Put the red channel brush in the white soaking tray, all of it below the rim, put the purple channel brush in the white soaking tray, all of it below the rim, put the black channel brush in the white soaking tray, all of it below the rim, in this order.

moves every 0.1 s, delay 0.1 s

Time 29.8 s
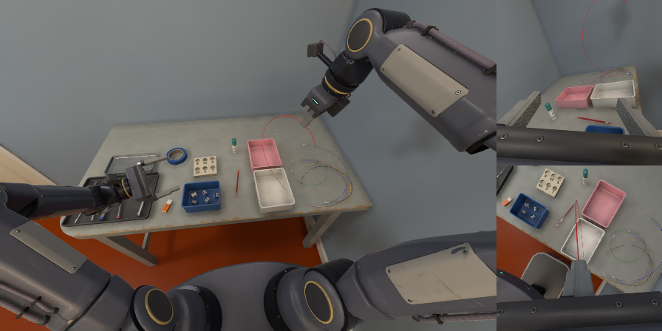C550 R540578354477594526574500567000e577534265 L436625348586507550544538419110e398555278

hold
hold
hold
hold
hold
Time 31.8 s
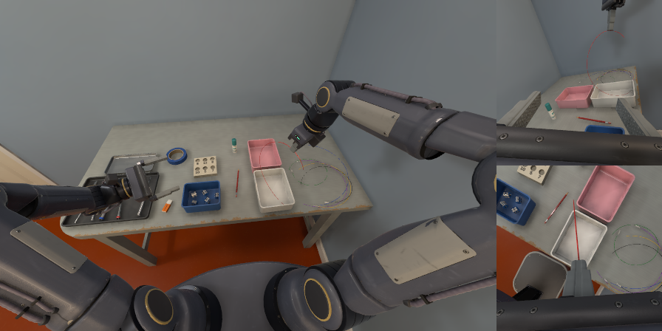C550 R539612360480595522576500565000e575535275 L436625348586507550544538419110e398555278

R504543504494510496500
R505543504495510496500
R506541502496511496500
R508539499496513497500
R510536496497515498500
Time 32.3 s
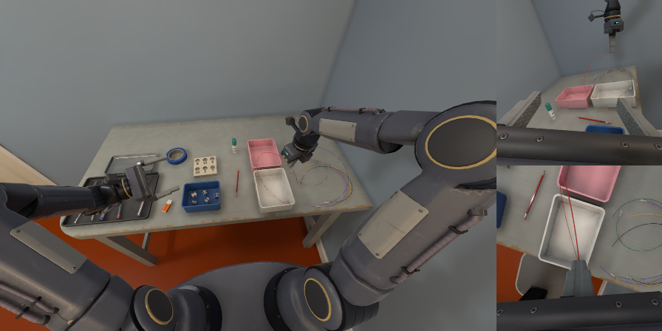C550 R542636363491599515587500549000e570538291 L436625348586507550544538419110e398555278

R512535494498517499500
R513533493499517500500
R512532493499518500500
R509529493498519500500
R505527493498521501500
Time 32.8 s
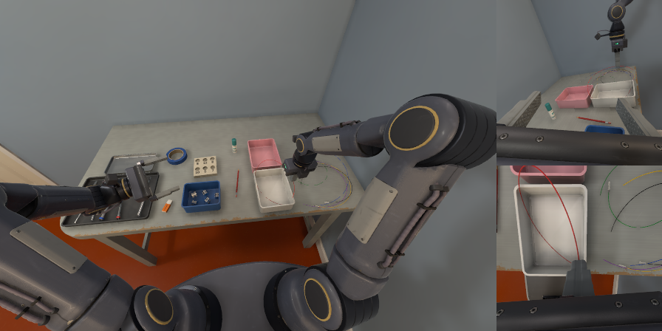C550 R548655361497599512598501519000e566541300 L436625348586507550544538419110e398555278

R498522494497524502500
R493518496496526502500
R490515497496527502500
R488515496497528502500
R488515496496528502500
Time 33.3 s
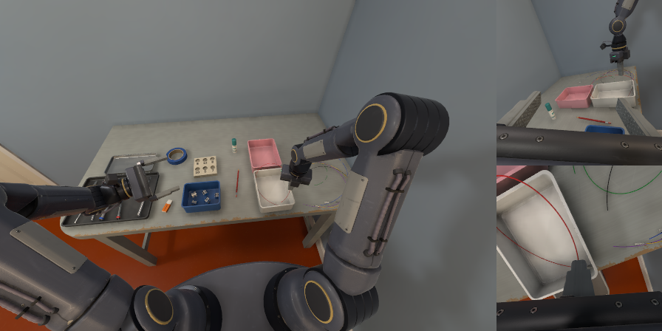C550 R546667358499600506596503474000e559545309 L436625348586507550544538419110e398555278

R488515496496527502500
R488514496496527502500
R489514496496528501500
R490513496497528500500
R489513496498528499500
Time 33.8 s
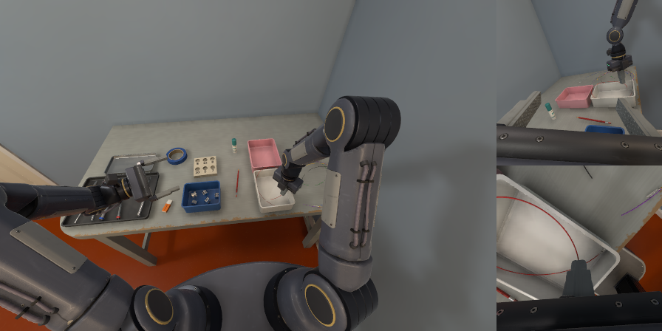C550 R539675356498600500570501428000e549550316 L436625348586507550544538419110e398555278

R490512496499527498500
R490511495499528498500
R491510495500528498500
R491511495500529497500
R491511495500529497500
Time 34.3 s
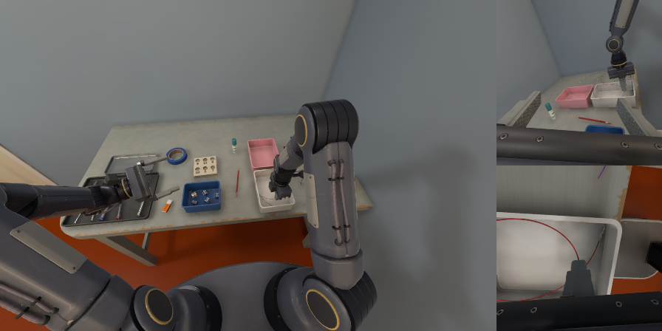C550 R534682354500600498523498403000e536554319 L436625348586507550544538419110e398555278

R491510496501527497500
R491510496501527498500
R491509495502526498500
R492506495502523499500
R492504495502520501500
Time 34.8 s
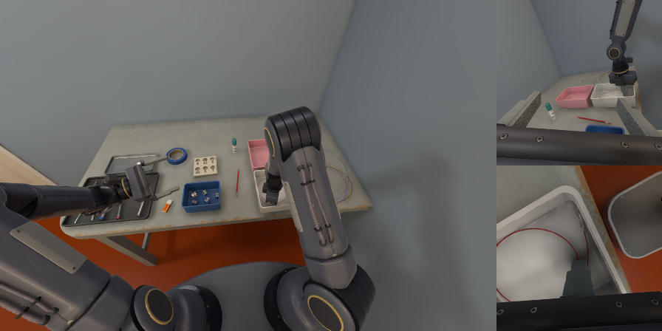C550 R528688352504600498470499404000e522559319 L436625348586507550544538419110e398555278

R493503495502517503500
R494501495501513503500
R496500497501510502500
R497500498501506502500
hold
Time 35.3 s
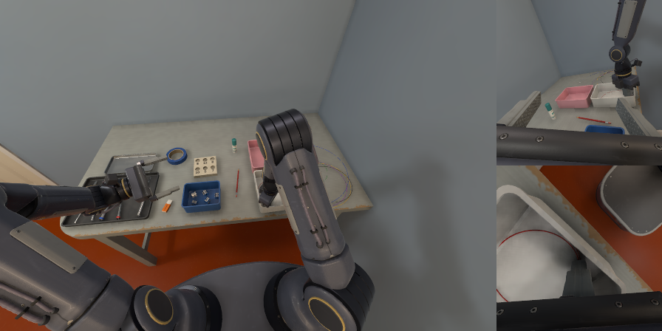C550 R524690350501600500444500417000e519559318 L436625348586507550544538419110e398555278

hold
R501499499500500500500
hold
hold
R501500499500500500530
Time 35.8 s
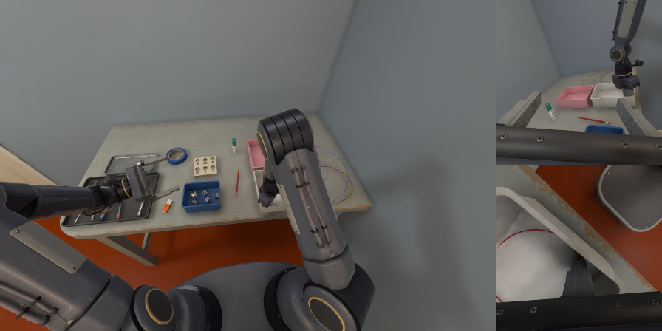C550 R524690350500600500442500419000e519559318 L436625348586507550544538419110e398555278

hold
hold
hold
hold
hold
hold
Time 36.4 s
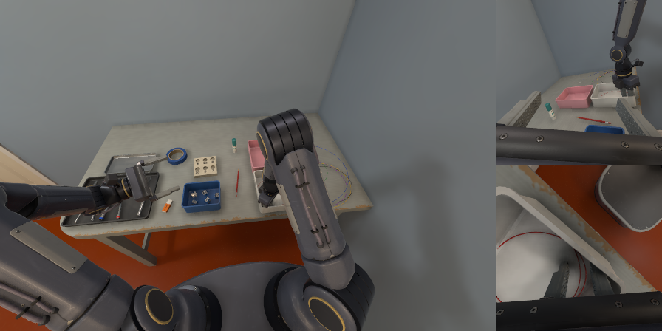C550 R524690350500600500442500419030e519559318 L436625348586507550544538419110e398555278

hold
R500496499
R500492499
R501486499
R501480500
R501474500e504484484
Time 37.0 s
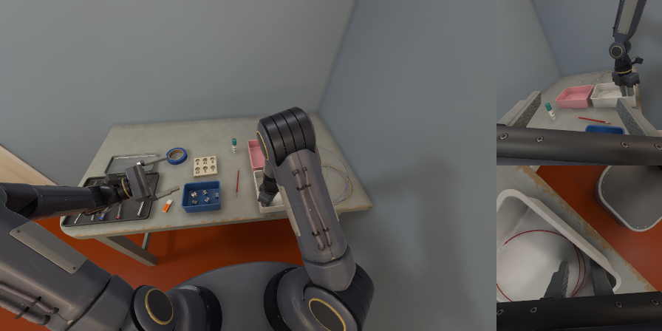C550 R524685350500600500442500419030e519557316 L436625348586507550544538419110e398555278

R502469499501500500500
R507468499503499499500
R514468500505498497496
R523470500508496495500
R531471501511494494493
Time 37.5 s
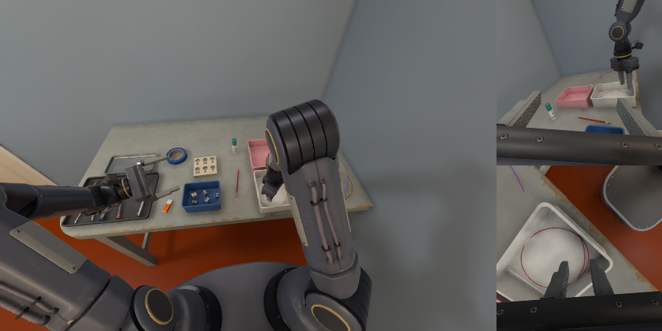C550 R528669350502600506444506418030e522546304 L436625348586507550544538419110e398555278

R541472501514492491500
R548474501517491489496
R551474502518491488500
R553473502519491486496
R551474501518492486500
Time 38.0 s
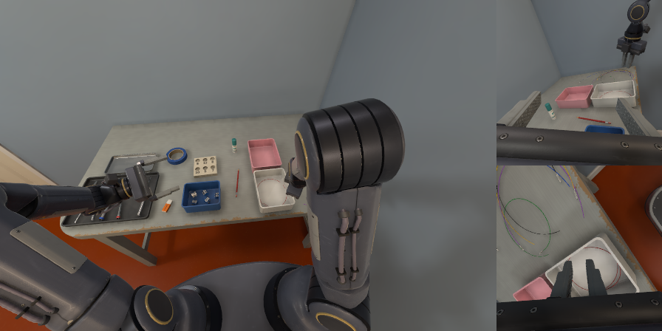C550 R552654352516592536461540417015e529536289 L436625348586507550544538419110e398555278

R549474501517492486500
R542478501514494487500
R534482501511496489497
R524487500508497492500
R515492499505498495500
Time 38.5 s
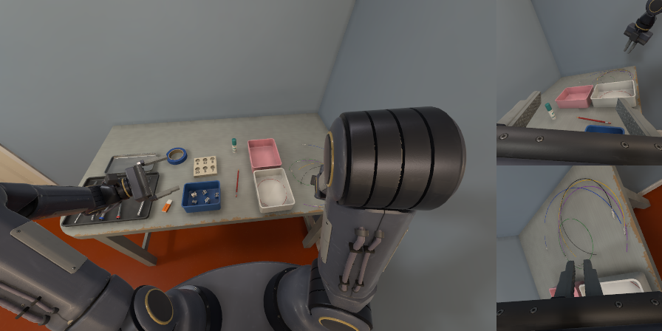C550 R574642352529574561482566428012e534533281 L436625348586507550544538419110e398555278

R508496499
R503498500501500499500
hold
hold
R501504499498500501500
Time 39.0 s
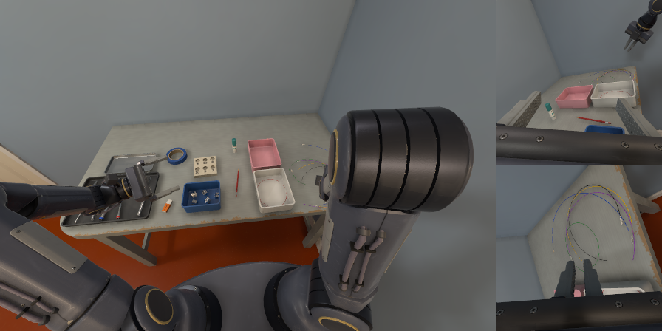C550 R576641353530571564486569430012e535533281 L436625348586507550544538419110e398555278

R500510499494500503500
R499518499490500505500
R498525499485499507500
R498532499480499509500
R498536498478499511500
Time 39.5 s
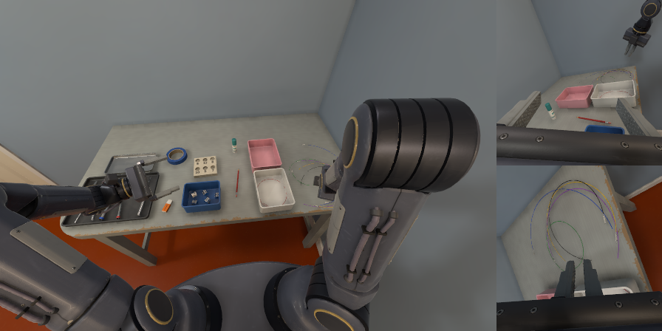C550 R575650353524584549481553418012e542534287 L436625348586507550544538419110e398555278

R498539498476499512500
R497539498476499512500e528523542
R496539498479499511500e520527543
R496537498484499509500e516528540
R498534498489500506500e512527533
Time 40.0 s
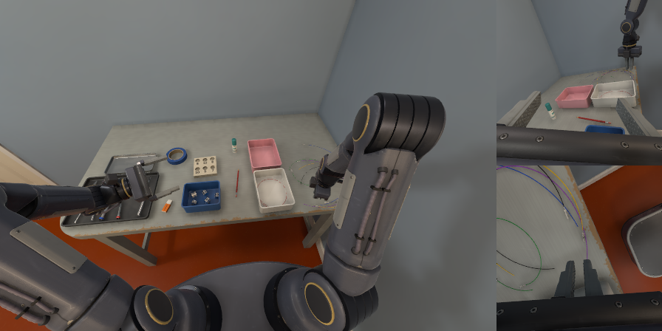C550 R574672352504599510476510404012e558544308 L436625348586507550544538419110e398555278

R499530498493500504500
R500524498
R500519499499500501500
R500513499
R500508499
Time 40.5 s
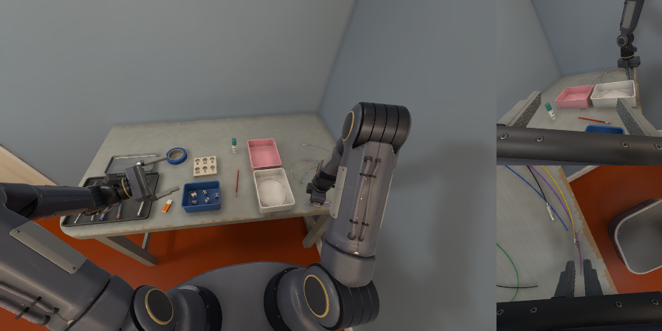C550 R573687352499600500476499403012e562556321 L436625348586507550544538419110e398555278

hold
R501501499
hold
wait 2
R499501499
R498503498
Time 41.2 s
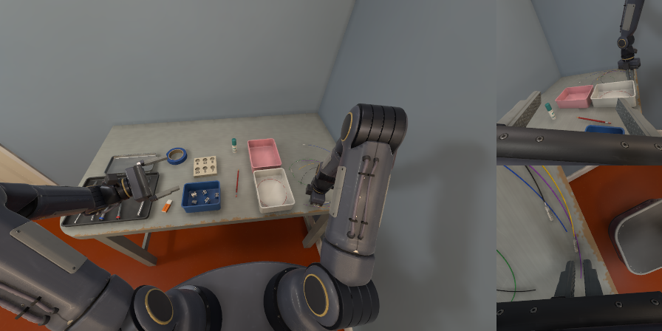C550 R573688352499600500476500403012e563557322 L436625348586507550544538419110e398555278

R498505497
R499505497
R500504498
R500504499
R500503500
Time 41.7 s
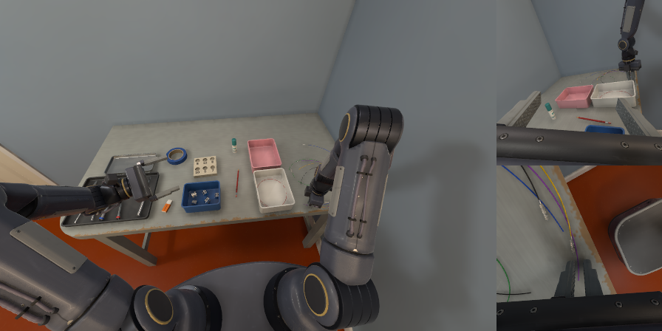C550 R572691351499600500476500403012e563559324 L436625348586507550544538419110e398555278

R501502500
R501502499
R500502499
R500502499
R500499499
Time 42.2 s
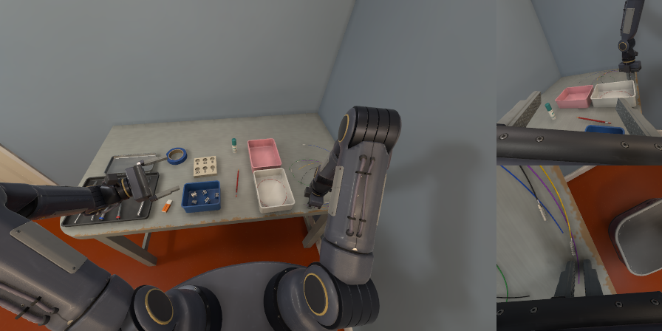C550 R572692351499600500476500403012e563560325 L436625348586507550544538419110e398555278

hold
hold
hold
hold
hold
R500500499500500500488
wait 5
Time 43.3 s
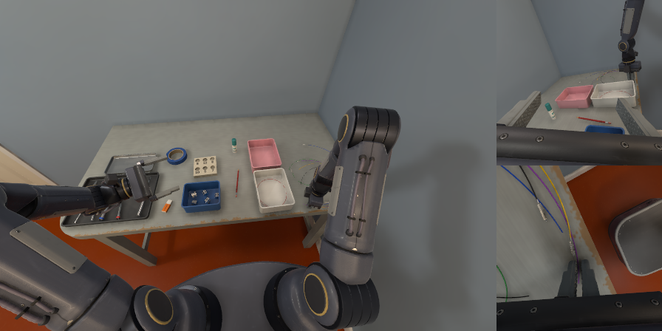C550 R572692351499600500476500403001e563560325 L436625348586507550544538419110e398555278

hold
hold
R501497500
R501495500
R500492499
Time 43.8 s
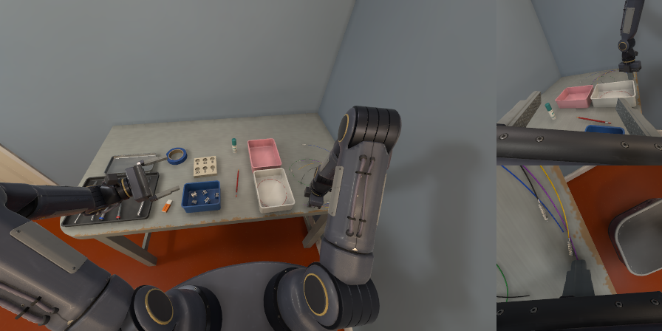C550 R572692351499600500476500403000e563560325 L436625348586507550544538419110e398555278

R500489498
R500486499
R500482500
R500479499
R501476499
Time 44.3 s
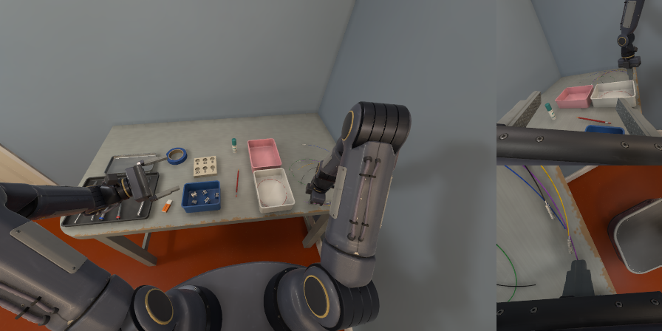C550 R572684351499600500476500403000e561555320 L436625348586507550544538419110e398555278

R501473499
R500472499500499500500
R500470499501497499500
R500469499501495499500
R500467500501492499500
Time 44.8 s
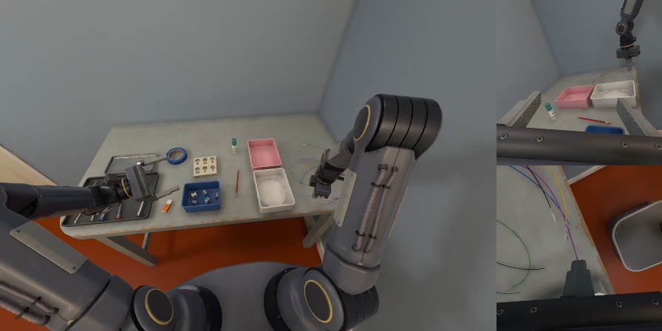C550 R572669351500600501479501402000e560546310 L436625348586507550544538419110e398555278

R501466500501488499500
R501464500501485498500
R501463500502483498500
R501462500502480497500
R502462500502477496500
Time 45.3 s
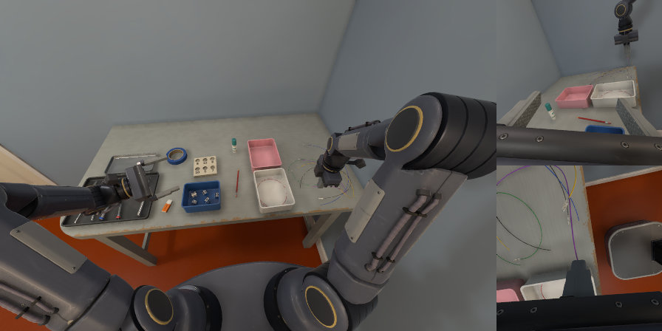C550 R572650351502600504505504400000e562537294 L436625348586507550544538419110e398555278

R501460500502475496500
R501460500502474496500
R501460500502473496500
R501460500501474495500
R500460500501474495500
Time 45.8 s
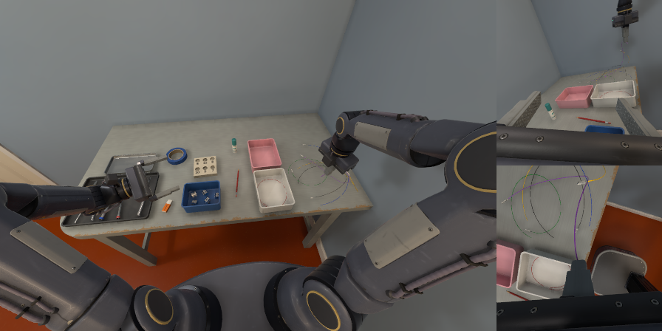C550 R573628352507599511552506415000e570534277 L436625348586507550544538419110e398555278

R499462500501474497500
R498461501502473498500
R499463500502474498500
R498463501502474498500
R497464501502475499500
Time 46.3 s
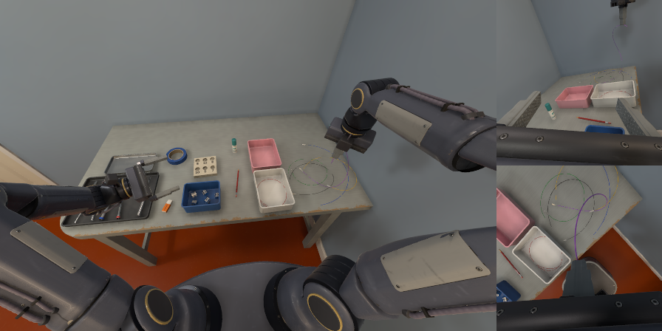C550 R572607352505598517587504450000e577534266 L436625348586507550544538419110e398555278

R496464501502474500500
R495466501503474501500
R495466501504474501500
R495466501504475501500
R495465501505474500500
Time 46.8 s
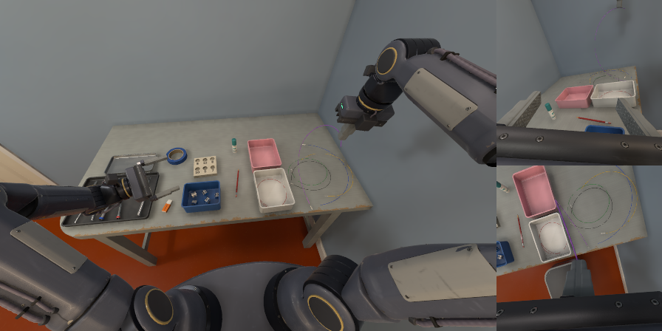C550 R570587354495597523600506498000e580535262 L436625348586507550544538419110e398555278

R494467501506475500500
R491469502506476500500
R487471503505478500500
R481474505505480500500
R476477507505482500500
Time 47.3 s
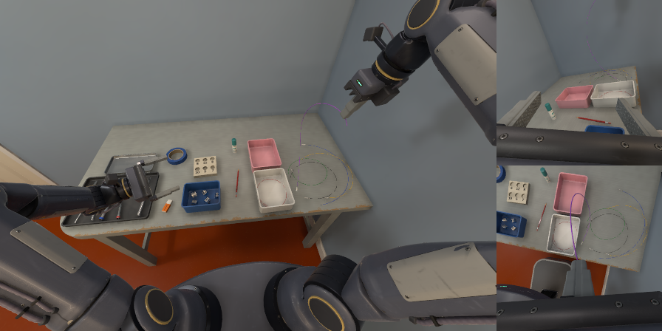C550 R564570356483594528590504543000e579535263 L436625348586507550544538419110e397555278

R472481508504485500500
R468483509503486500500
R465487509502488500500
R464490509501490500500
R467493509501493500500
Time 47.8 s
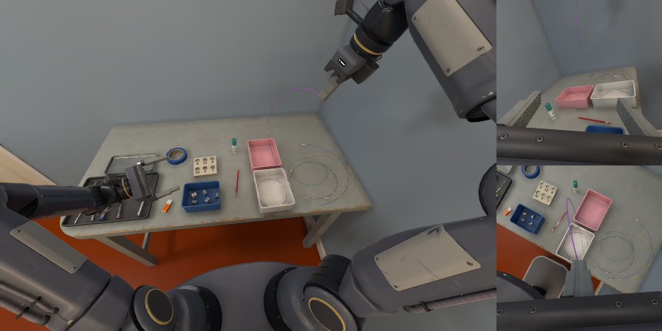C550 R547561361475593527576501565000e573533270 L436625348586507550544538419110e398555278

R470495509501495500500
R475496507500496501500
R480497505500496501500
R487498503
R491498501501498500500
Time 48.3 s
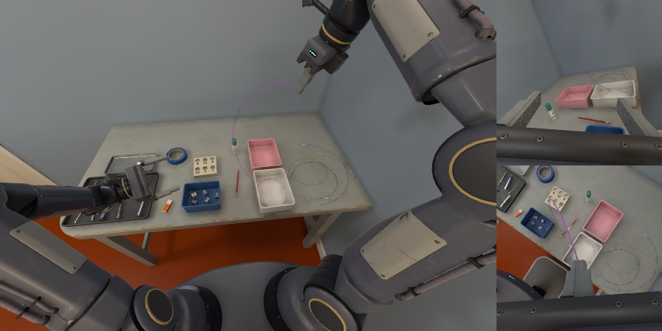C550 R533559365473593525569501572000e566533278 L436625348586507550544538419110e398555278

R496499500
hold
hold
hold
hold
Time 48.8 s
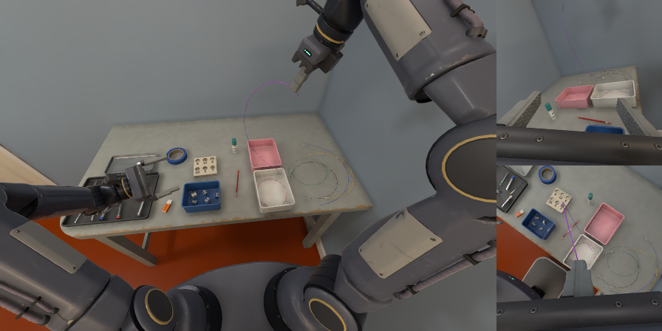C550 R531559365472593525568500573000e564533279 L436625348586507550544538419110e398555278

hold
hold
hold
hold
hold
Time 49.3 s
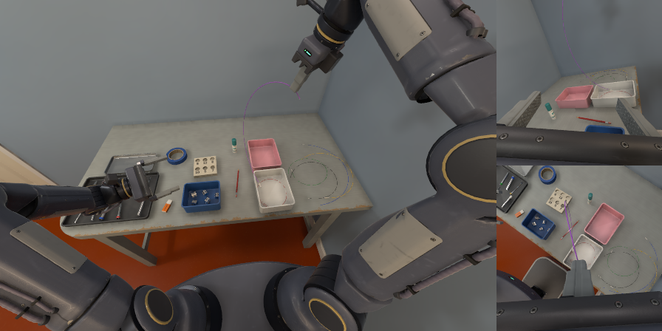C550 R531559365472593526568500573000e565533279 L436625348586507550544538419110e398555278

hold
hold
hold
hold
hold
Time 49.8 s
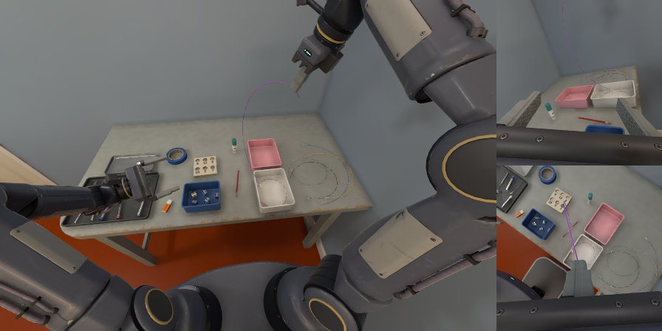C550 R531559365472593526568500573000e565533279 L436625348586507550544538419110e398555278

hold
hold
hold
hold
hold
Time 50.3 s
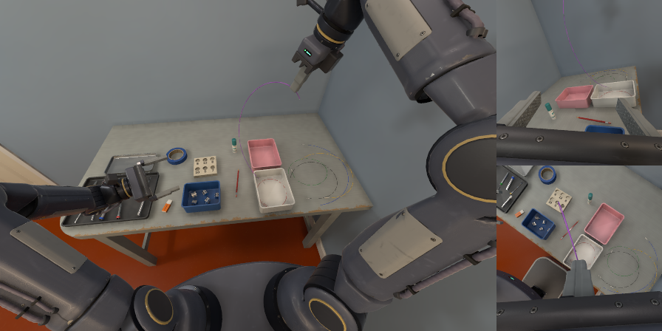C550 R531559365472593526568500573000e565533279 L436625348586507550544538419110e398555278

hold
hold
hold
hold
hold
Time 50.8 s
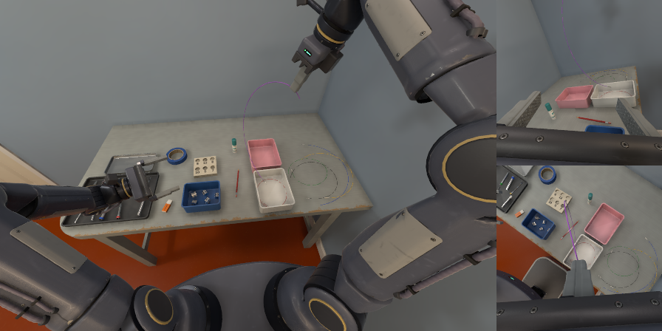C550 R531559365472593526568500573000e565533279 L436625348586507550544538419110e398555278

hold
hold
hold
hold
hold
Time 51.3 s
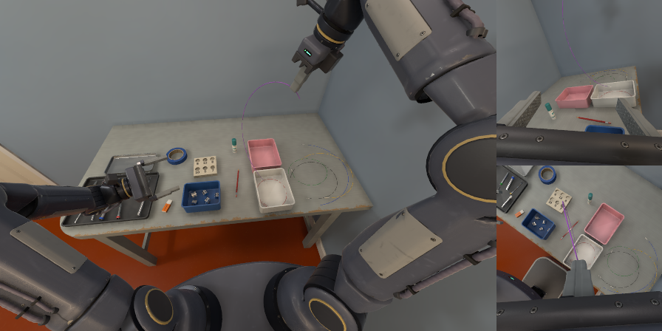C550 R531559365472593526568500573000e565533279 L436625348586507550544538419110e398555278

hold
hold
hold
hold
hold
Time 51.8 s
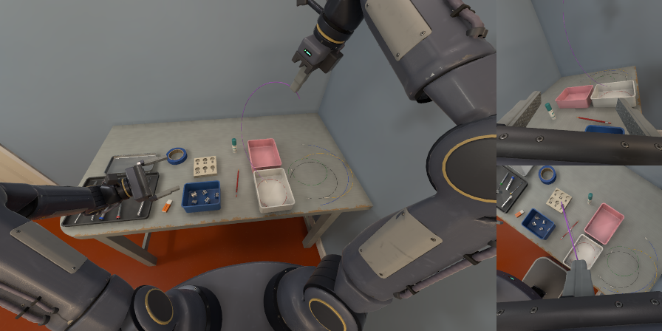C550 R531559365472593526568500573000e565533279 L436625348586507550544538419110e398555278

hold
hold
hold
hold
hold
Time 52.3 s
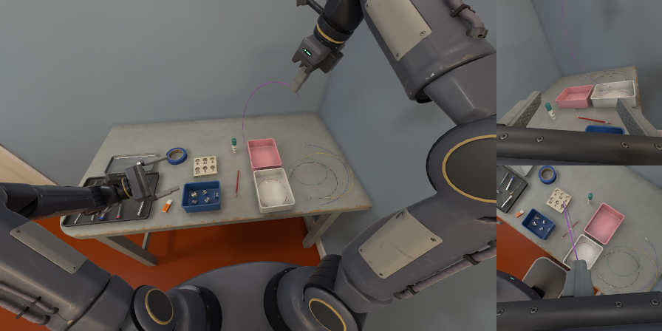C550 R531559365472593526568500573000e565533279 L436625348586507550544538419110e398555278

hold
hold
hold
R500505499497500497500
R500512500493500493500
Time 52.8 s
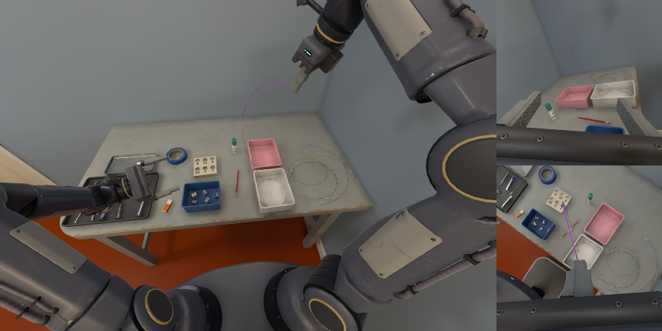C550 R531559365473593525568500573000e564533279 L436625348586507550544538419110e398555278

R500521501488501488500
R500529501484501484500e468505529
R499533502483500482500
R499536501483501482500
R501538500486502486500
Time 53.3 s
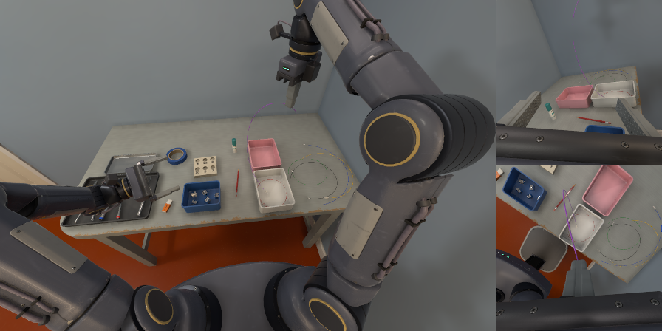C550 R530574367500600499569501572000e552535292 L436625348586507550544538419110e398555278

R502540499490503490500
R503544498493504493500
R503545499496505496500
R503544499498505498500
R502545498498506498500
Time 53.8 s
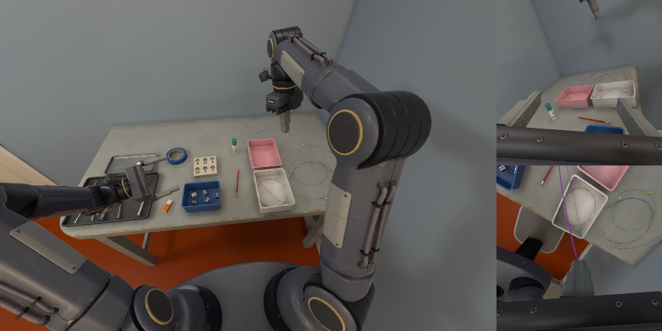C550 R531597367514598484574501567000e544539300 L436625348586507550544538419110e398555278

R501544497499509499500
R499543495500514499500
R495544491501522500500e492503504
R492543488502528501500e491502501
R491542487503531501500
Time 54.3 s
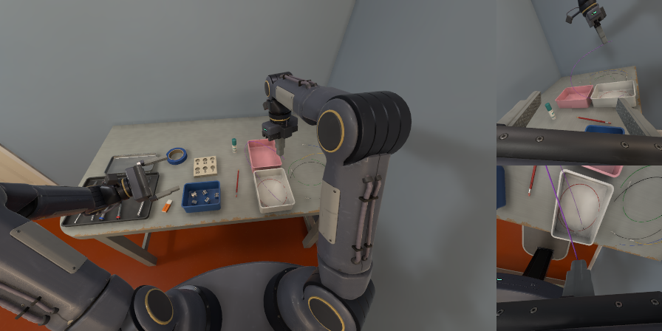C550 R530622364510597479591500542000e541541303 L436625348586507550544538419110e398555278

R491541487502533501500
R491542486501534501500
R490542487500534501500
R490537488500535500500
R490533488501536499500
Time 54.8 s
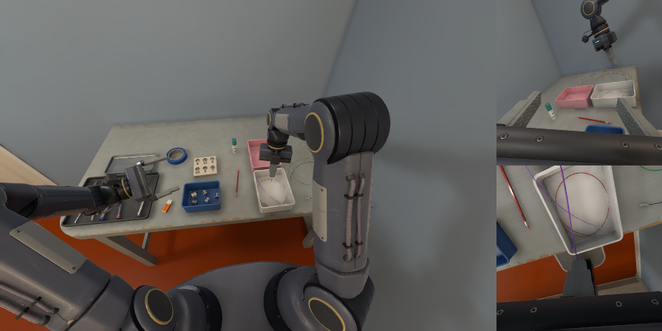C550 R524645357496598479598500481000e537543305 L436625348586507550544538419110e398555278

R489525489502537499500
R488517492503538499500
R487514493503539499500e482500493
R487514492502540499500
R488513493502540500500
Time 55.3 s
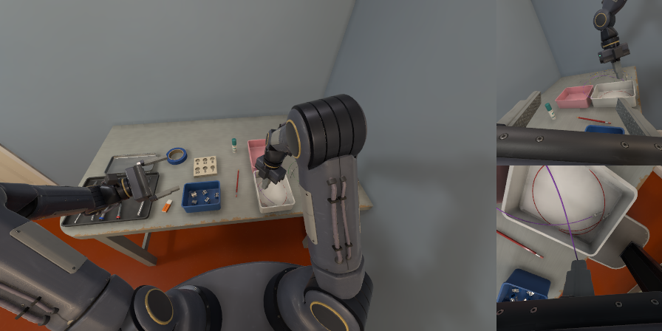C550 R517657353486599490561500421000e530544304 L436625348586507550544538419110e398555278

R488513493502540501500
R488512493501540502500
R488512493500539504500
R490512494500540504500
R494511496499539503500
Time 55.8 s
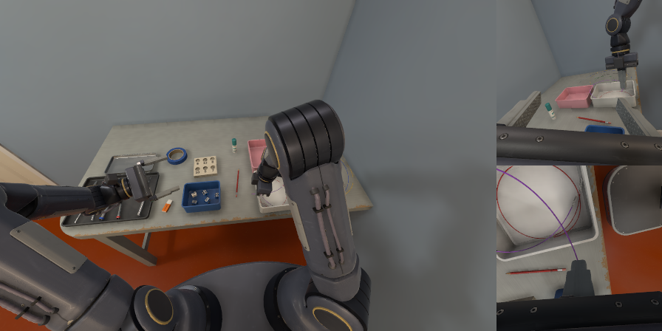C550 R510665349480598504489502401000e521544300 L436625348586507550544538419110e398555278

R501508500498539502500
R508506504498539500500
R512504507498538499500
R515503509498539498500e469516495
R516503510498539498500
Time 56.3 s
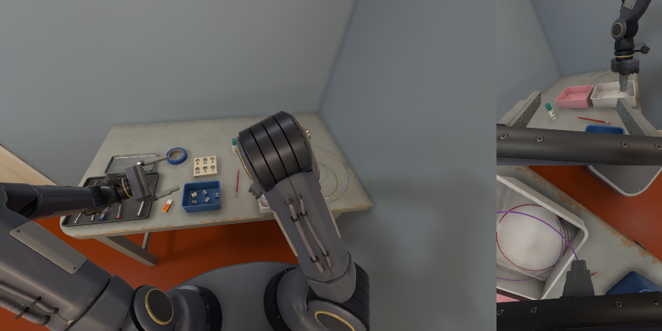C550 R513669351487598514424499435000e511548298 L436625348586507550544538419110e398555278

R515503510499538498500
R515504510500537499500
R514507511501535499500
R511513515499528499500
R507520520496519500500
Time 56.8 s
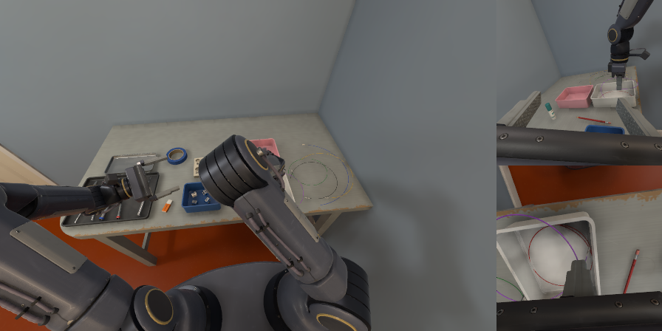C550 R520672358500599517400501498000e497558297 L436625348586507550544538419110e398555278

R504525523493510501500
R501528522492505501500
R499527516492503501500
R499522510493502501500
R499514505495501501500
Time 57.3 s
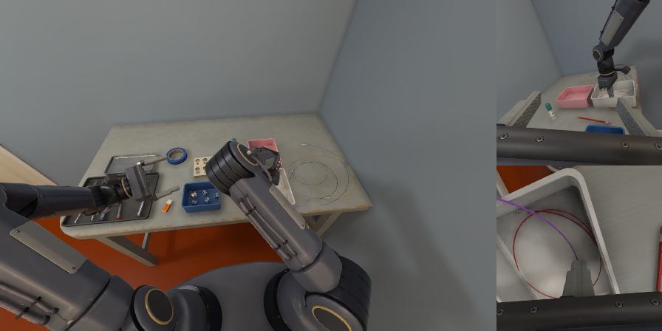C550 R521686369501600502401501513000e494575312 L436625348586507550544538419110e398555278

R499508501
hold
hold
R501499500
hold
